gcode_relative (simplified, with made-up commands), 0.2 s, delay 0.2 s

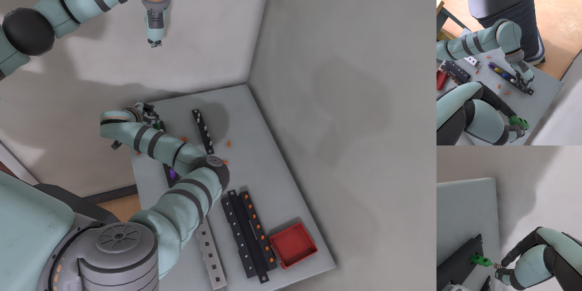R 519 -1 74, 48 -52 -71, 73 68 0, 0, tips 13 30 104, 13 48 105, 6 36 61. L 595 25 318, 48 32 -82, 69 44 58, 5, tips 12 -27 105, 13 -51 106, 6 -38 53. Base. Camera 40 -359 865, 51 15 -85, 41 -91 9

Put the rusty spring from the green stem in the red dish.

T1 G91 G1 X-7.6 Y-24.2 Z0.8 A0.6 B0.1 C-4.3 S0.2
T2 G91 G1 X0.0 Y0.0 Z0.0 A0.0 B0.0 C0.0 S0.0
